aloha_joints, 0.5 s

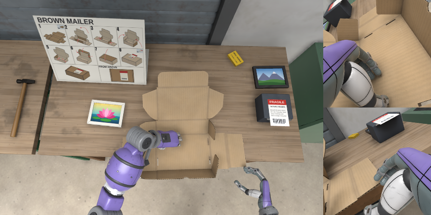R joints 22 68 -37 137 -21 -50 148, 434 -186 873, 54 64 -55, 76 -64 0, 50, tips 15 14 125, 21 80 125, 4 79 125, -13 80 121. L joints 78 28 -40 77 77 -82 -50, 562 109 868, 0 2 -100, -17 98 2, 40, tips 15 -19 124, 21 -75 126, 4 -74 125, -13 -75 121. Torso joints 411. Base. Camera 444 139 1784, 30 0 -95, -1 -100 0
[1.360, 0.493, -0.706, 1.350, 1.342, -1.429, -0.876, 0.42, 0.015, -0.019, 0.124, 0.021, -0.075, 0.126, 0.004, -0.074, 0.125, -0.013, -0.075, 0.121, 0.377, 1.185, -0.649, 2.384, -0.363, -0.865, 2.589, 0.52, 0.015, 0.014, 0.125, 0.021, 0.080, 0.125, 0.004, 0.079, 0.125, -0.013, 0.080, 0.121, 0.411, 0.000, 0.000, 0.000]

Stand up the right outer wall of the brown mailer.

[1.352, 0.483, -0.730, 1.332, 1.312, -1.421, -0.877, 0.51, 0.015, -0.020, 0.125, 0.021, -0.090, 0.126, 0.004, -0.075, 0.125, -0.013, -0.075, 0.121, 0.448, 0.995, -0.731, 2.193, -0.440, -0.807, 2.549, 0.52, 0.014, 0.015, 0.125, 0.021, 0.080, 0.126, 0.004, 0.079, 0.125, -0.012, 0.079, 0.122, 0.411, 0.000, 0.000, 0.000]
